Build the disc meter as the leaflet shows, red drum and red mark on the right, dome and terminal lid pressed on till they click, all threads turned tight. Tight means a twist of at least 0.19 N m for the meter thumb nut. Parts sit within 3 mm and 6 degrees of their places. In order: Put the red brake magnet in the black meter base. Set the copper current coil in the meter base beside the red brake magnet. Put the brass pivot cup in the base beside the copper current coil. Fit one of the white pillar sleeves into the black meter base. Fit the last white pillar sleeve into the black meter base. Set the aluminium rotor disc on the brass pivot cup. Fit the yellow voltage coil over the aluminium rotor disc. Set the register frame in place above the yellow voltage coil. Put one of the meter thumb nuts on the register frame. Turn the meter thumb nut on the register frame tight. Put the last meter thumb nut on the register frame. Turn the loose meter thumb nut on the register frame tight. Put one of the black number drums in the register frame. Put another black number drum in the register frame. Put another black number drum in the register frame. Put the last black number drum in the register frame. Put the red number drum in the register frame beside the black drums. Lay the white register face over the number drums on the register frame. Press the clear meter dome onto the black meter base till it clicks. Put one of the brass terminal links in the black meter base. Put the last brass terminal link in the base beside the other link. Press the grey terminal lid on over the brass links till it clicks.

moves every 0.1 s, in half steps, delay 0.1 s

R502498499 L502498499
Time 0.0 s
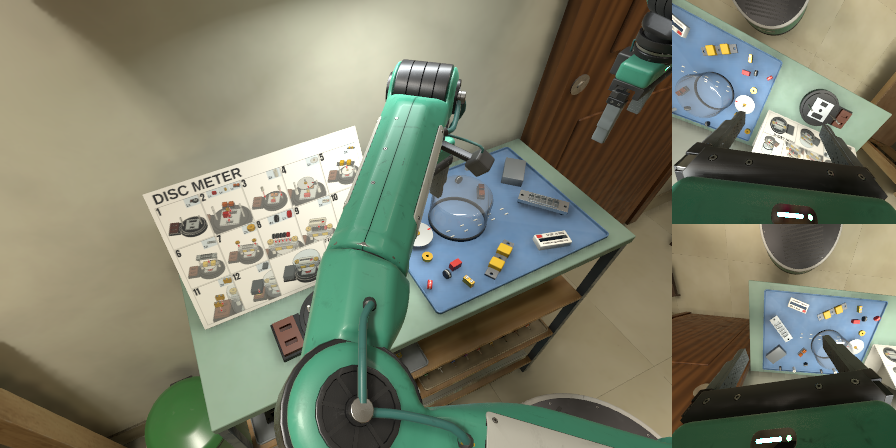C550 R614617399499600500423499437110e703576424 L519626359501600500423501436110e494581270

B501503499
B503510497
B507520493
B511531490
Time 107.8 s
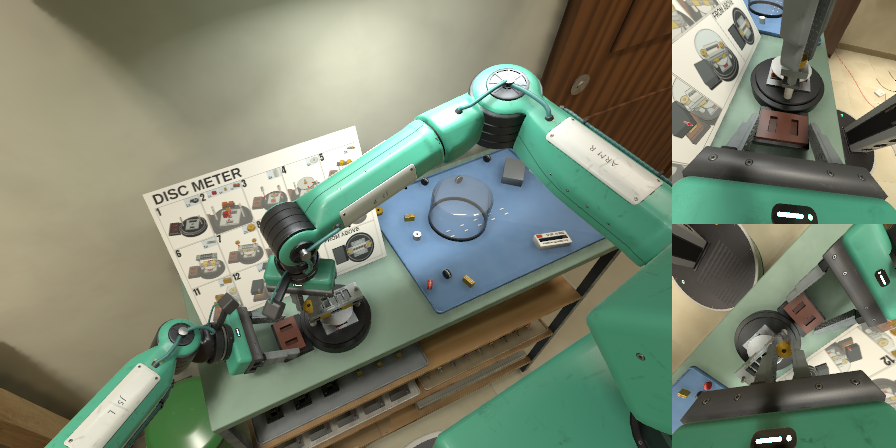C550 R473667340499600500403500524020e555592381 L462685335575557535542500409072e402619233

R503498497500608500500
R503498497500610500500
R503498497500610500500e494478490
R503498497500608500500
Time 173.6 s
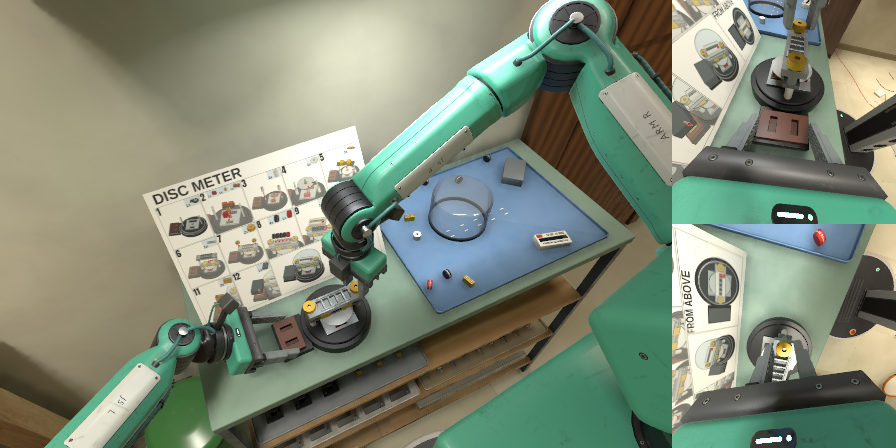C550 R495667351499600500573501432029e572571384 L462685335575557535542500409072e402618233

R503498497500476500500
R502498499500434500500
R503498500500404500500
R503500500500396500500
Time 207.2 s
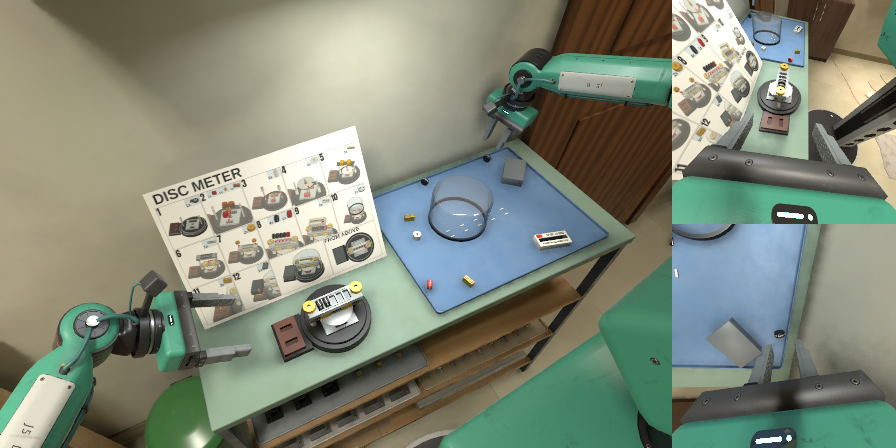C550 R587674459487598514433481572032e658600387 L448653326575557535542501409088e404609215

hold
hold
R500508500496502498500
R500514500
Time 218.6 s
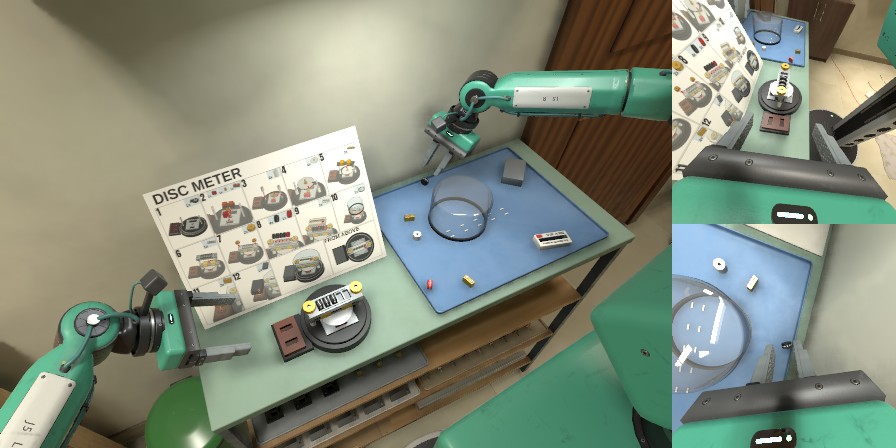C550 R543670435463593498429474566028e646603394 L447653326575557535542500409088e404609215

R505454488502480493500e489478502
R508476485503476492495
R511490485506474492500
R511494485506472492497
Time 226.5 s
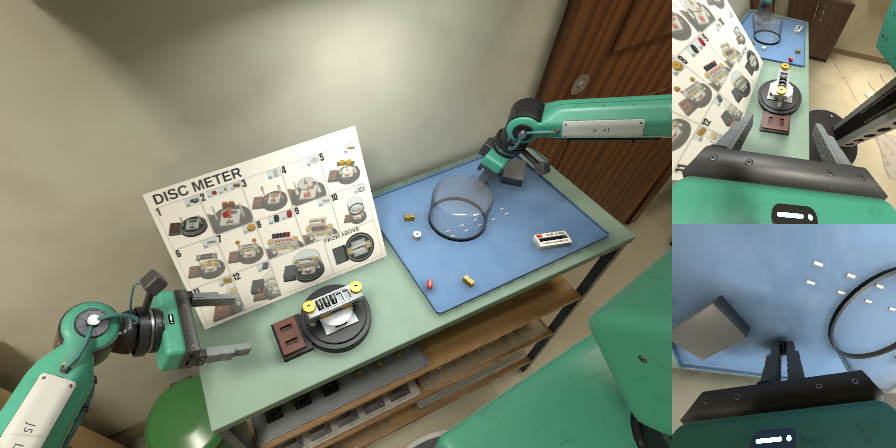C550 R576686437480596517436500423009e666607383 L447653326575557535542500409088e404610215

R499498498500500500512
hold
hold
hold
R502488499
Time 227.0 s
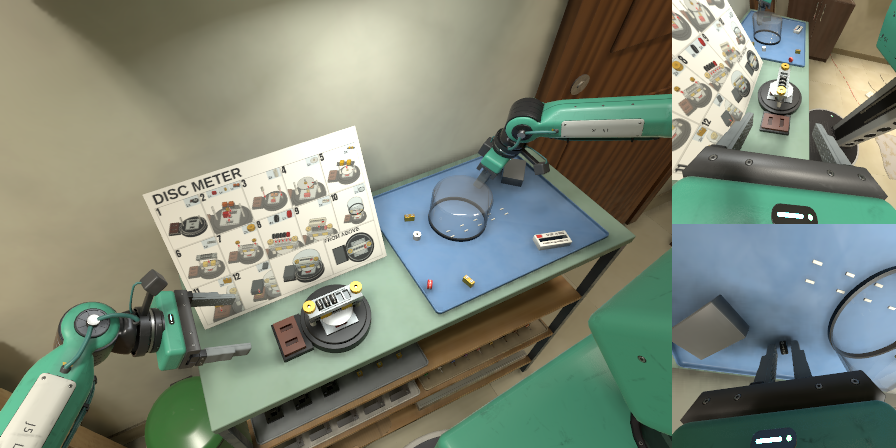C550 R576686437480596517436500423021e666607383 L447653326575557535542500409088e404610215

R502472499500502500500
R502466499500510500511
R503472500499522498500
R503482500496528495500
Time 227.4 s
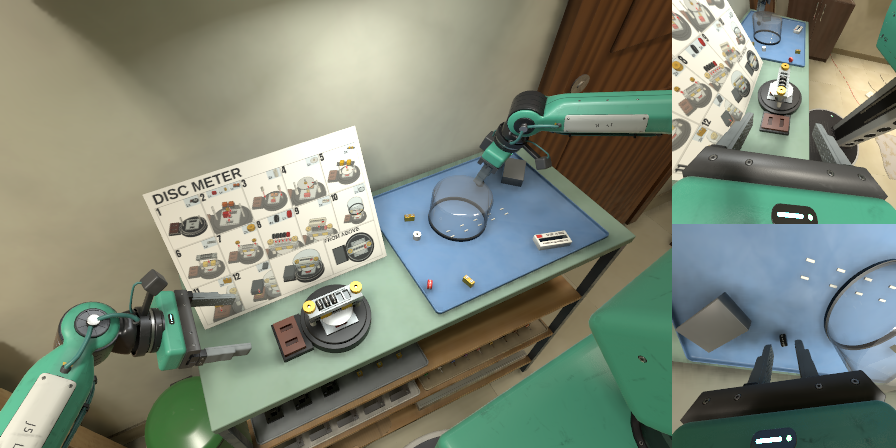C550 R576681437481597518432500427032e667606383 L447653326575557535542500409088e404610215

R503490500496532495500
R501494502496532495500
R503496500495532497500
R503496500496532498500
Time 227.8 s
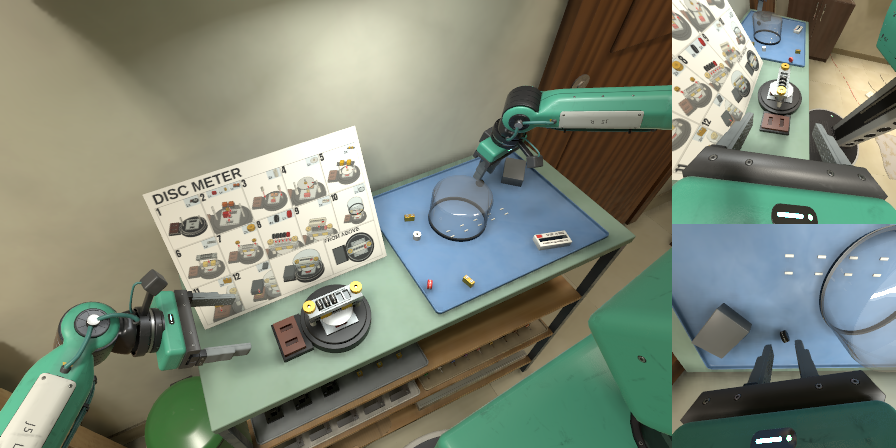C550 R577679437488598518417500444032e665605384 L447653326575557535542500409088e404610215

R502498499496532498500
R502498499495532497500e482490510
R502496499495532497500
R502496499496532498500
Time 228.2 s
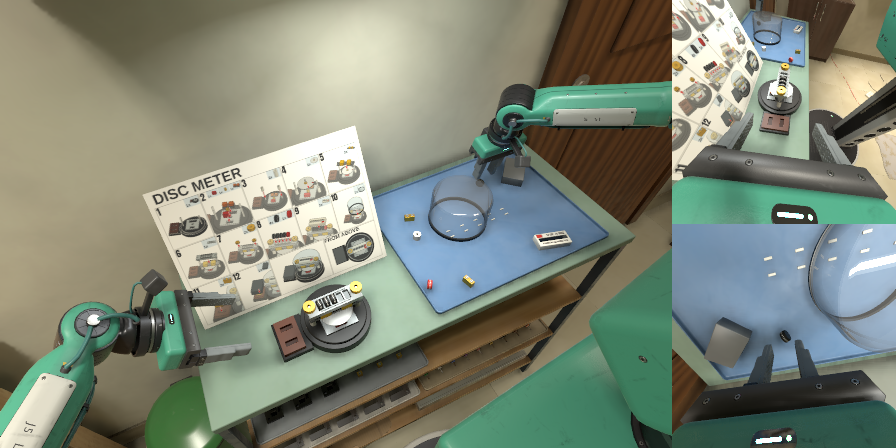C550 R577679437494598516406499466032e662604386 L447653326575557535542500409088e404610215

R503498497496532498500
R502498499494532500500
R502496499494532500500
R502496499494532500500
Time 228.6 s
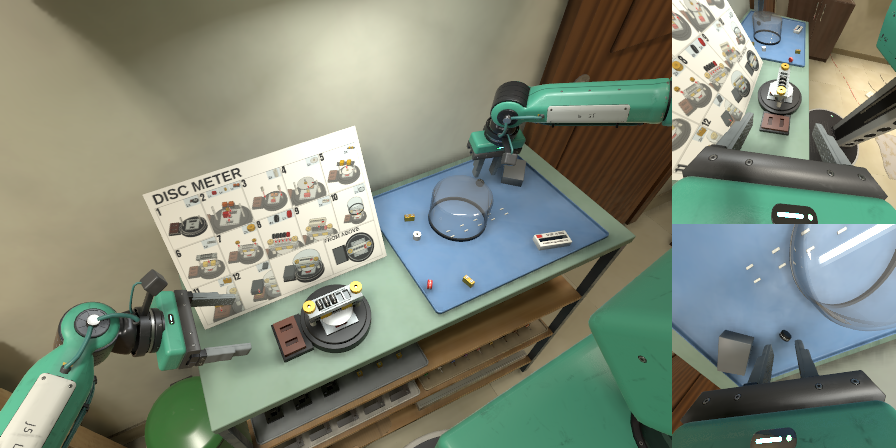C550 R577678437498599513401499490032e659603387 L447653326575557535542500409088e404610215

R502496499494532500500
R502496499496532501500
R500496497496532501500
R500496497496532501500
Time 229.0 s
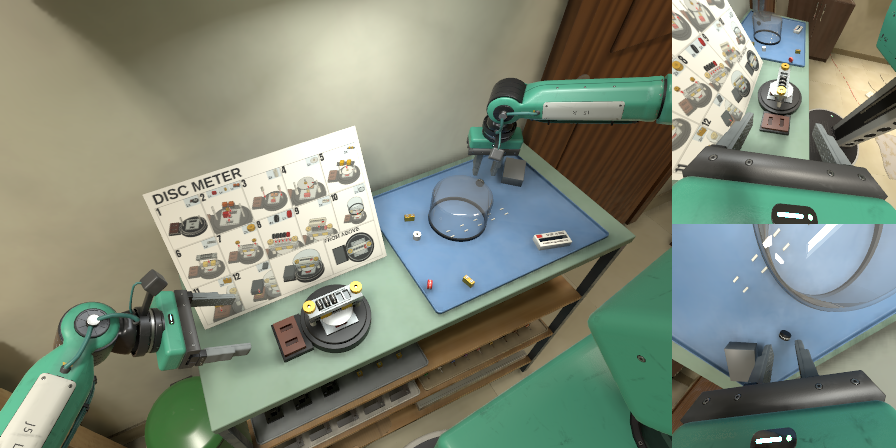C550 R577678437500600510401499514032e658603388 L447653326575557535542500409088e404610215

R500496500496532501500e487494506
R500496500496532501500
R500496497494532502500
R503498497494532502500
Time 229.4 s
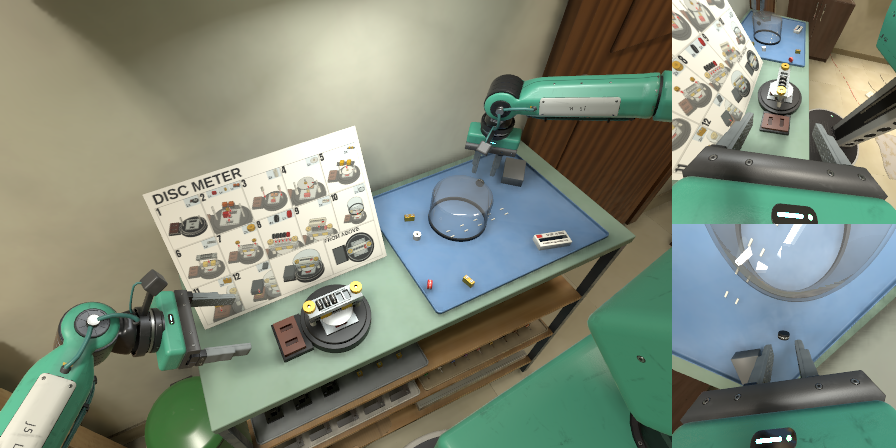C550 R577677437501600506407499537032e656603389 L447653326575557535542500409088e404610215

R502498499495532504500
R499496498497530503500
R499496498497530503500
R499496498497524503500
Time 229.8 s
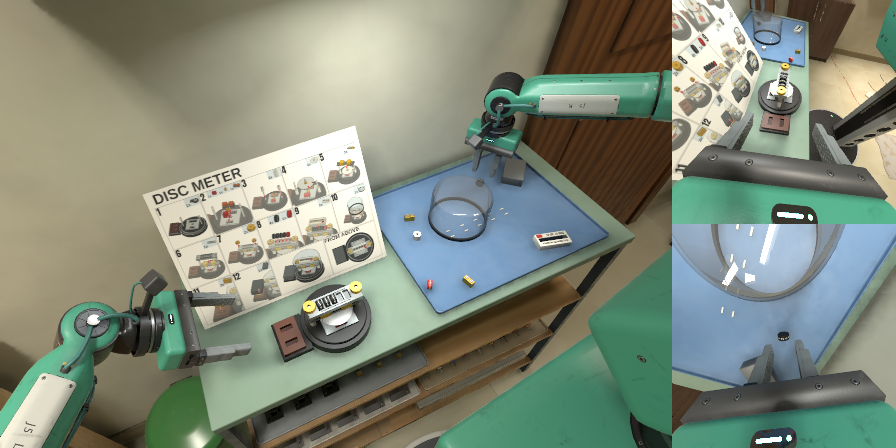C550 R577677437500600502418499558032e656603389 L447653326575557535542500409088e404610215

R502498499
hold
hold
hold
R502504499
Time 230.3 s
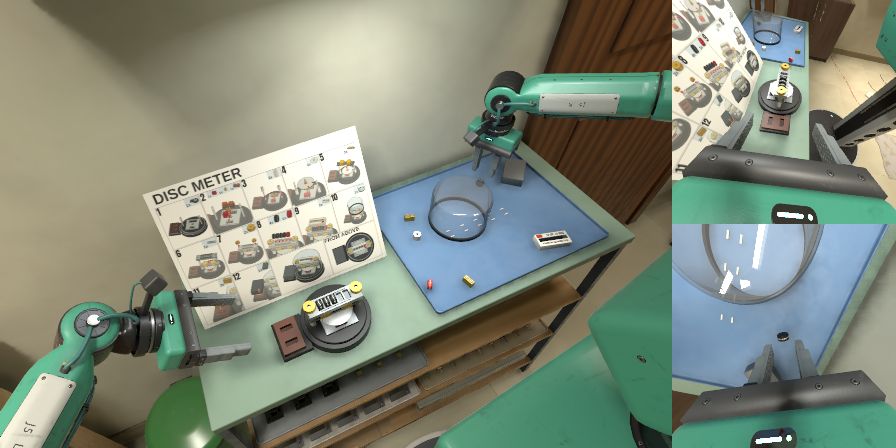C550 R576677437499600501423499564032e656603389 L447653326575557535542500409088e404610215

R502510499500498500500
R503514497
R503516497500498500500
R503518497500498500500
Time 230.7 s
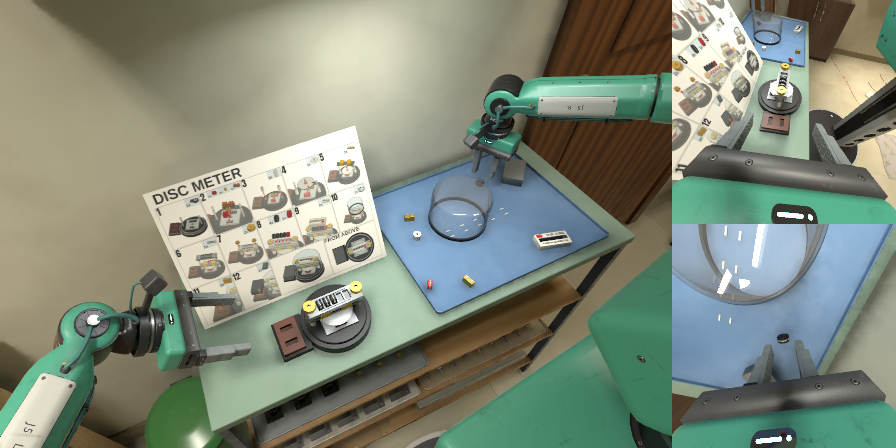C550 R577680437499600501423499563032e655604389 L447653326575557535542500409088e404610215

R500520497
R499520498
R502520499e493502504
R502514499
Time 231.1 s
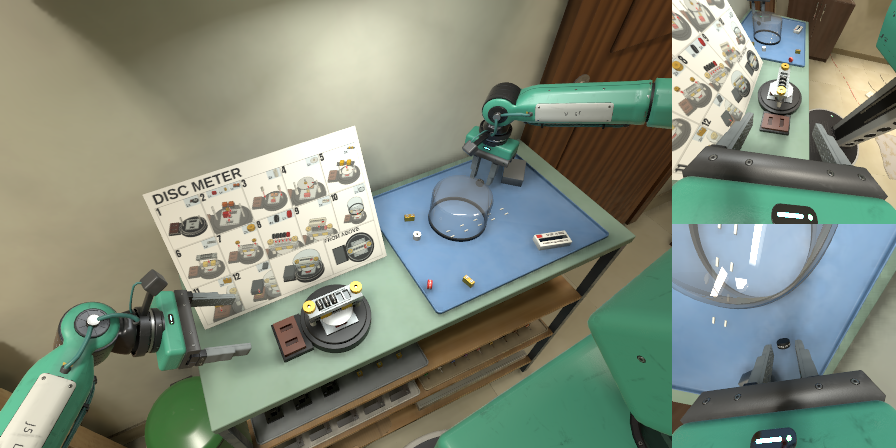C550 R577684437499600501422499563032e655606390 L447653326575557535542500409088e404610215

R500506497
hold
hold
R502498499500500500495
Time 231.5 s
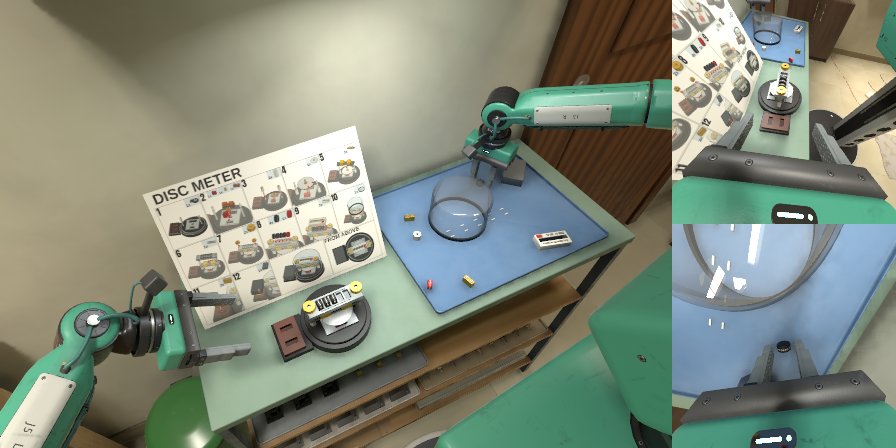C550 R577686437499600501422499563032e654606390 L447653326575557535542500409088e404610215

hold
R502498499500500500495
hold
R502498499500500500495
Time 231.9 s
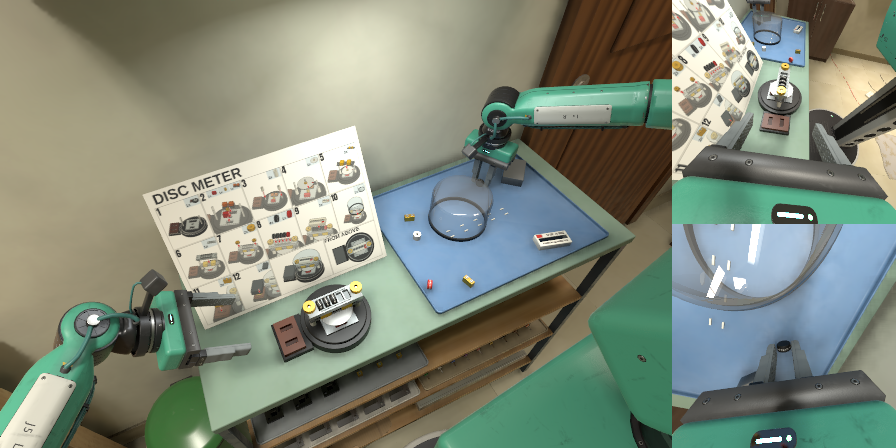C550 R577686437499600501422499563022e654606390 L447653326575557535542500409088e404610215

hold
R502498499500500500495
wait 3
R500480497
R499456498
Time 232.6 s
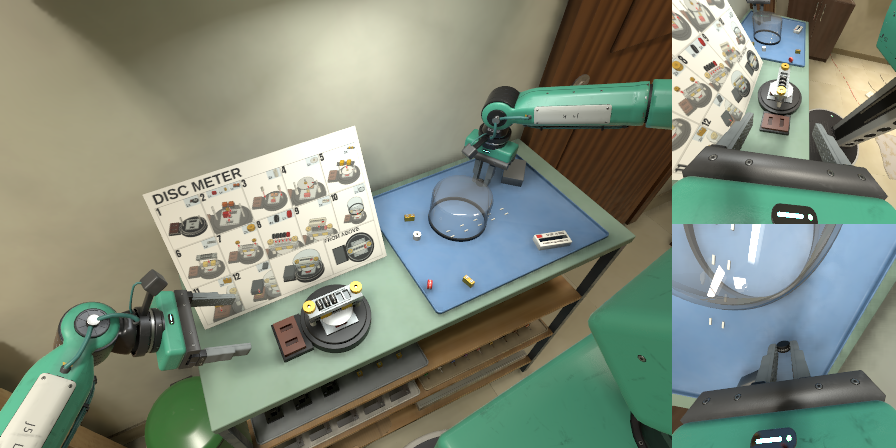C550 R577686437499600500422499563019e654606390 L447653326575557535542500409088e404610215

R495428494
R487410485500502500500
R474408470500504500500
R458418455500506500500e484466503
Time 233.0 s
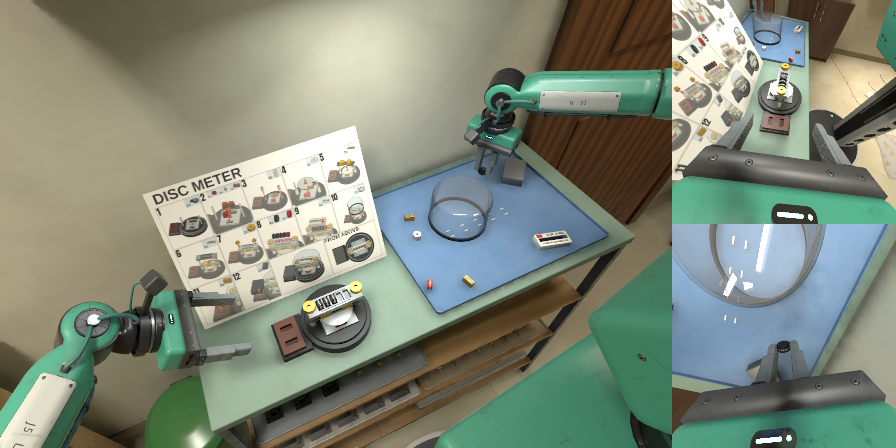C550 R575672436499600501422499563019e656602389 L447653326575557535542500409088e404610215

R443440441500508500500e473466508
R434460430500510500500
R430478426500512500500
R427488425500512500500
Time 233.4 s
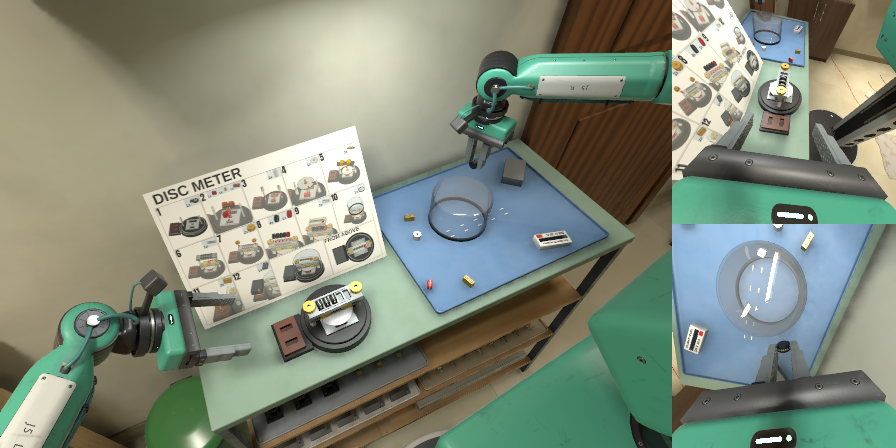C550 R564659424499600501426499567019e651595390 L447653326575557535542500409088e404611215

R427492425498512501500e442484519
R426492424498512501500e438480517
R427492423500510500500
R427492423500510500500
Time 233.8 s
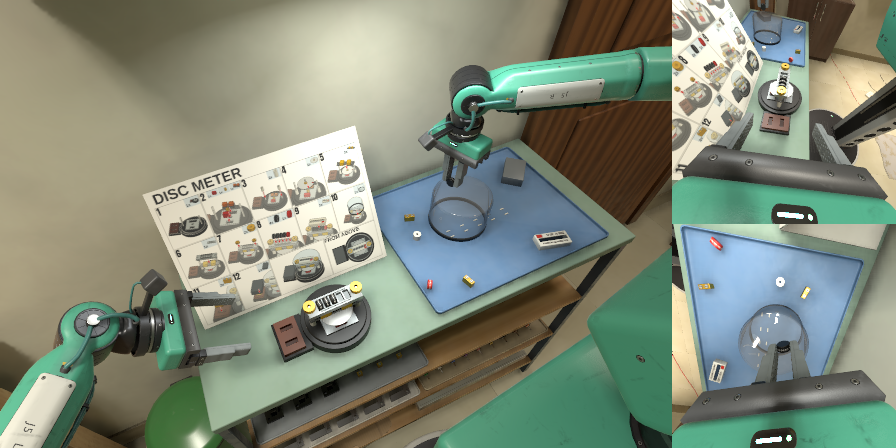C550 R547657408499600501433499574019e640591394 L447653326575557535542500409088e404610215

R427492423498512501500
R429494424498512501500e421484510
R429492424500512500500e416480507
R427490423501510502500e412480502
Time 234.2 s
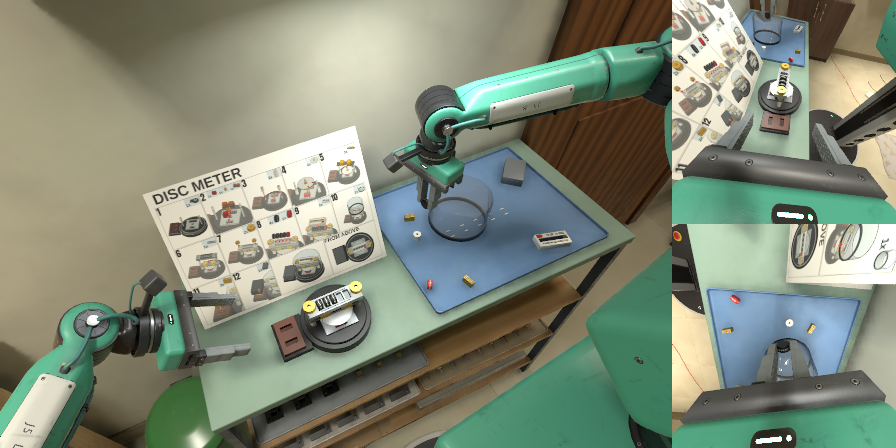C550 R531656391499600500439499579019e624588396 L447653326575557535542500409088e404611215

R427492423500510503500
R429494424498512501500
R427494425498512501500
R426492424500510500500
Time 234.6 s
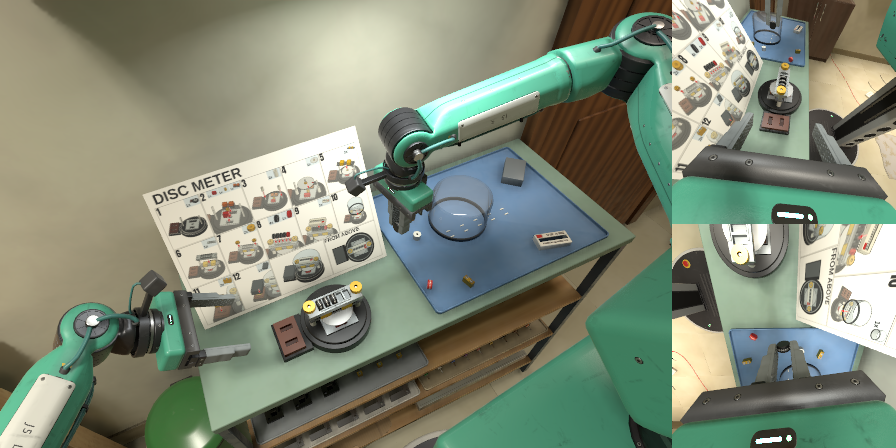C550 R515655375499600500446499584019e605584396 L447653326575557535542500409088e404610214

R429492424501510502500e405486479
R430494426501512502500e408484474
R431498427498512501500
R435508432498510501500
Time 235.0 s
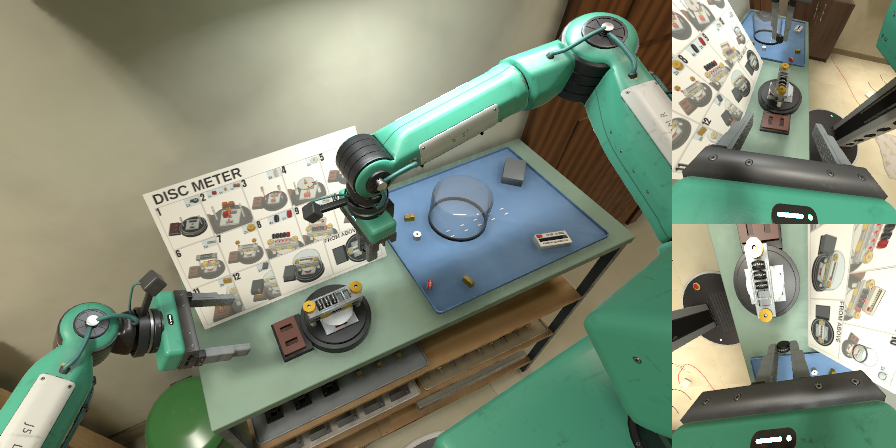C550 R499654359499600501453499588019e585581392 L447653326575557535542500409088e404610215

R454526450500506503500
R472542468500504503500
R490548485
R499542496
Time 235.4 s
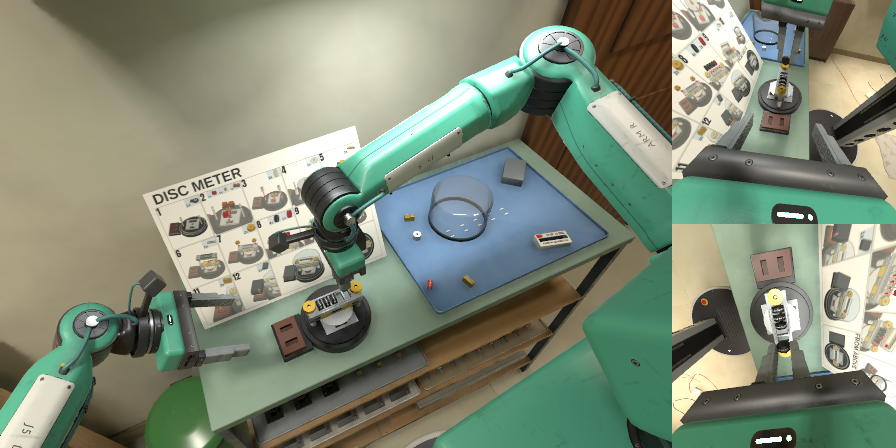C550 R488659348499600500458499591019e571584388 L447653326575557535542500409088e404610215

R502524499500500500500
hold
hold
R504498499
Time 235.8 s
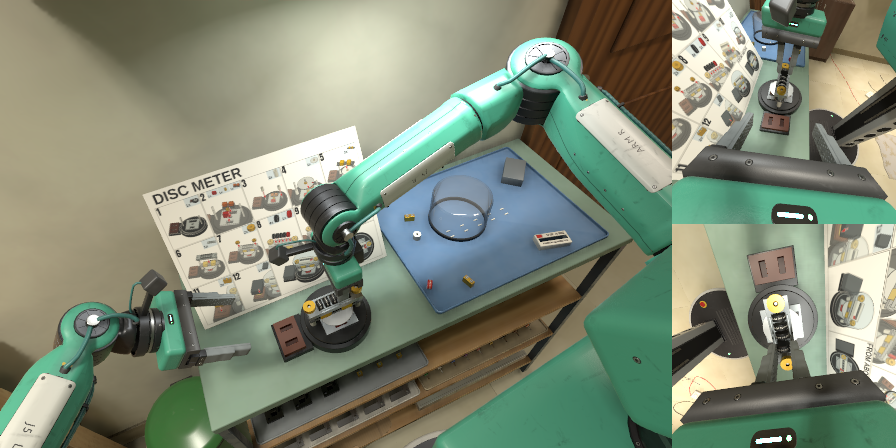C550 R487665347499600500459500591019e569587388 L447653326575557535542500409088e404610215

hold
hold
R504498502
hold
hold
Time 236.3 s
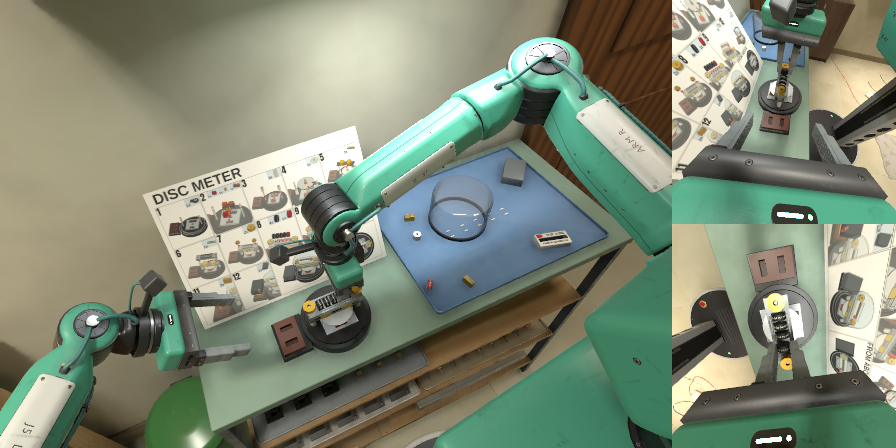C550 R487665347499600500459500591019e569587388 L447653326575557535542500409088e404610215

hold
R504502499
R504506499
R503508500
R503506500
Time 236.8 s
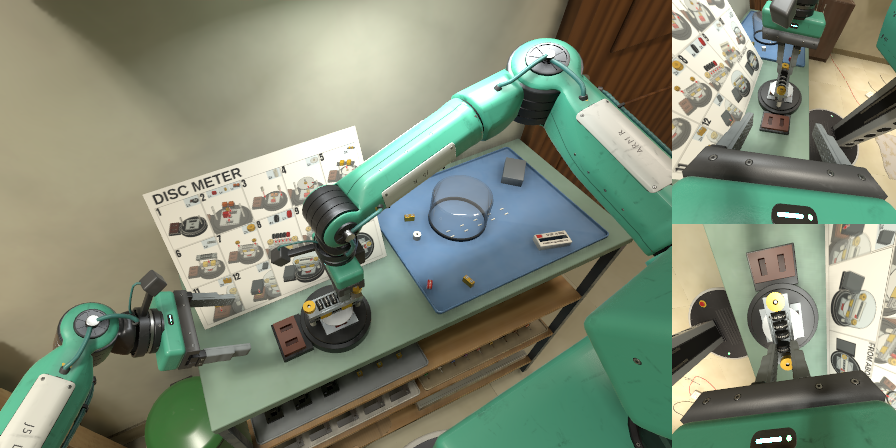C550 R488666347499600500459500591019e569587388 L447653326575557535542500409088e404610215

R503504500
R503504500
R502506499
R504506499
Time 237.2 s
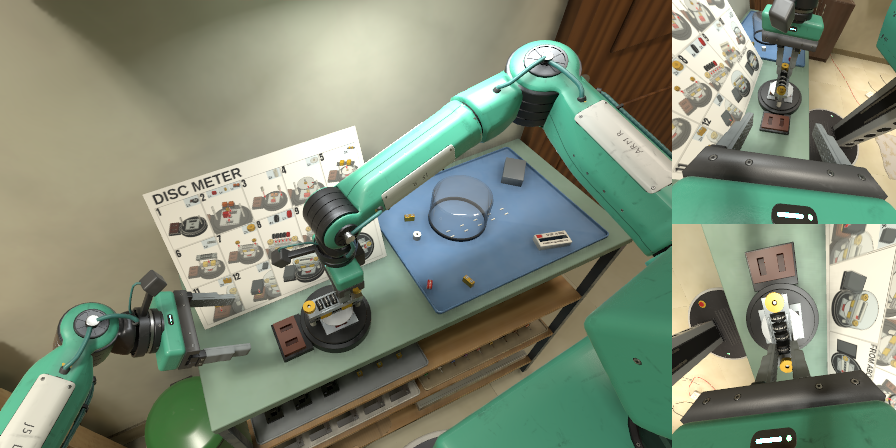C550 R488667347499600500459500591019e569588388 L447653326575557535542500409088e404610215

hold
hold
R503498500500500500510
R503498500500500500506
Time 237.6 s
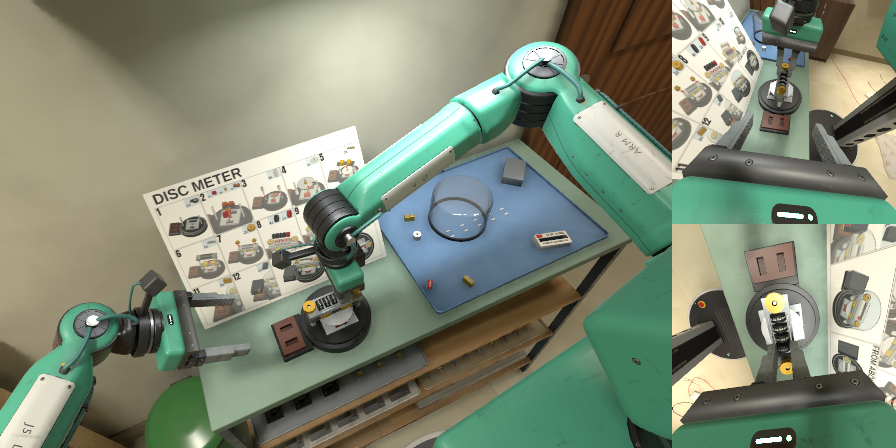C550 R488668347499600500459500591019e569589388 L447653326575557535542500409088e404610215

hold
hold
R503496497
R503478497
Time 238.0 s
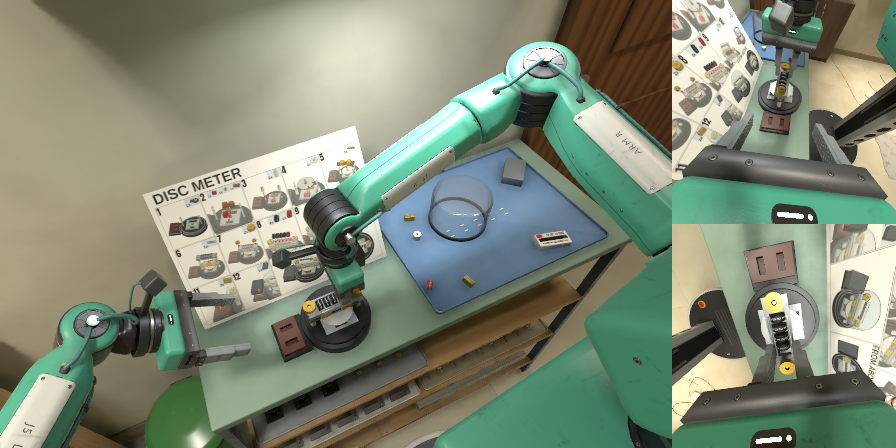C550 R488668347499600500459500591025e569589388 L447653326575557535542500409088e404610215

R508460501500504500507
R535462510499514498500
R564478519496522498500e558480518
R580500525496528498500
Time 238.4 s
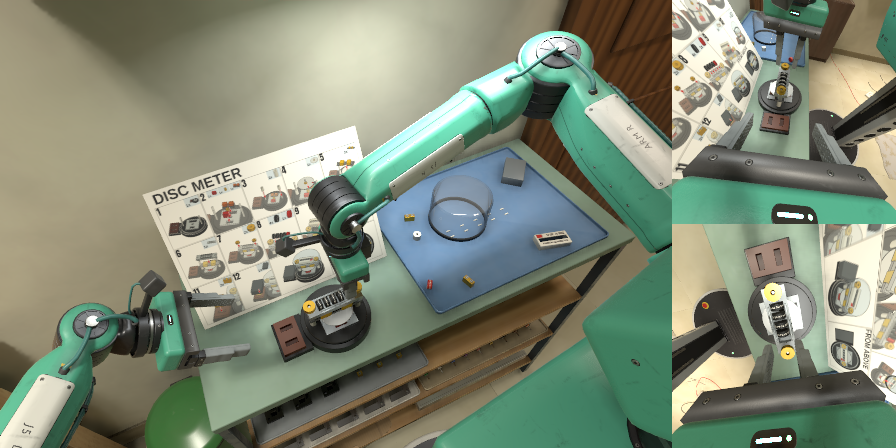C550 R492662348500600499465501594032e573586389 L447653326575557535542500409088e404610215

R587518527496532498500
R586526526494532500500
R586526526494532500500
R586528526494532500500
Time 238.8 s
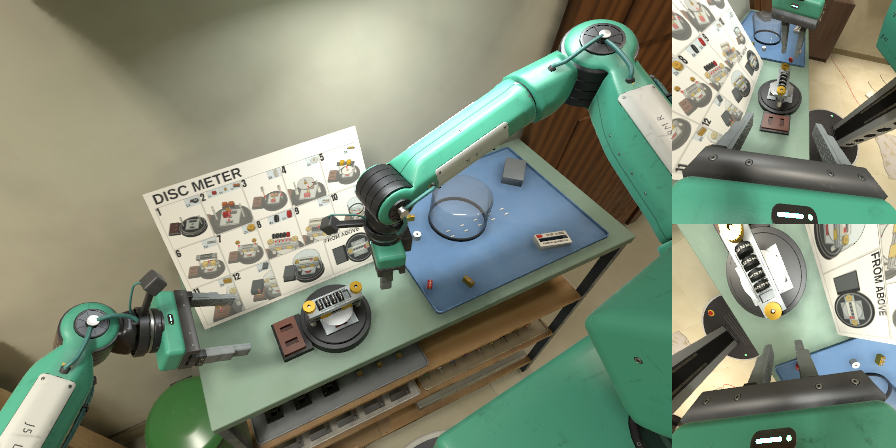C550 R510665355499600495487504599032e590585394 L447653326575557535542500409088e404610215

R586528526494532500500e588514513
R586528526494532500500e589514508
R582526524494530500500e592518505
R558532515497520500500e558522503
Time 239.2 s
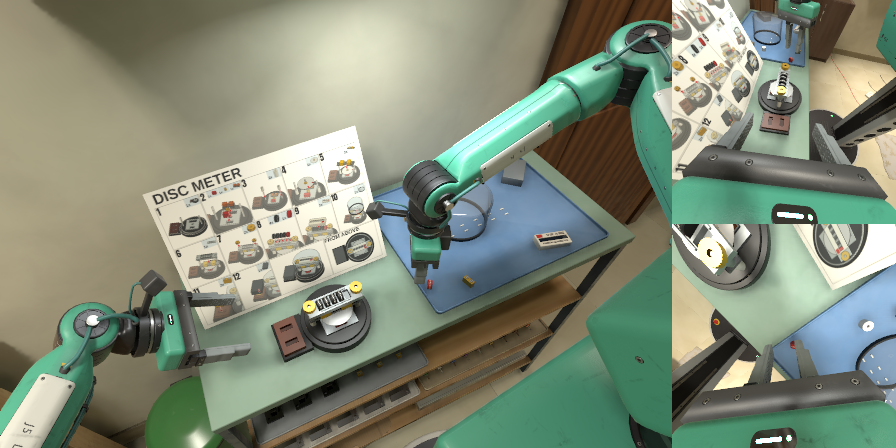C550 R528672361497600491511509599032e610588397 L447653326575557535542500409088e404610215

R533534508499512498500
R511522504
R504508502
hold
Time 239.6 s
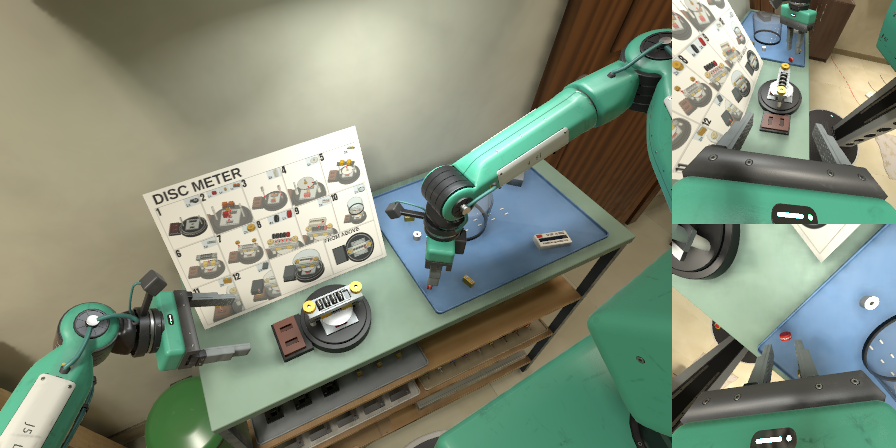C550 R534678363497599490519510598032e618592398 L447653326575557535542500409088e404610215

hold
R502504499500500500495
R502510499500502500500
R502514499500502500495
R504514499
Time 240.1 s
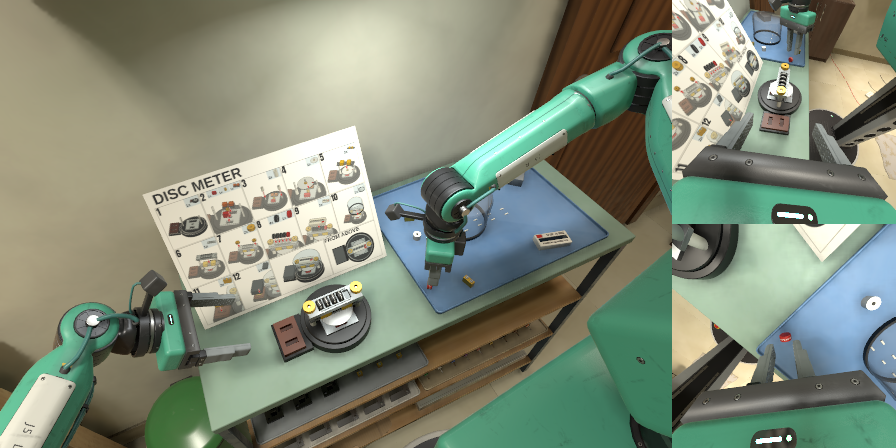C550 R534679362497600490520510597027e618593398 L447653326575557535542500409088e404610215

R504516499
R504520499
R502522499
R502520499
